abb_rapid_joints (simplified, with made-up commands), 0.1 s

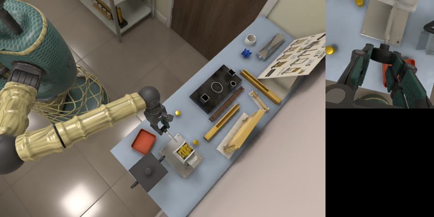R joints 148 44 36 104 -75 -74 -98, 759 -367 155, 27 -23 -94, -66 -76 0, 35. Torso joints 451. Base. Camera 734 -608 1091, 2 33 -94, 100 8 5
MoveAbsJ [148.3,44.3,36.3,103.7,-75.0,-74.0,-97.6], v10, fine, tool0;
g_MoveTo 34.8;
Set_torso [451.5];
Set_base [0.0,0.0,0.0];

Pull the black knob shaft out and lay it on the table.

MoveAbsJ [147.9,44.2,36.3,103.7,-74.9,-73.6,-97.5], v20, fine, tool0;
g_MoveTo 25.6;
Set_base [-0.1,0.0,0.0];
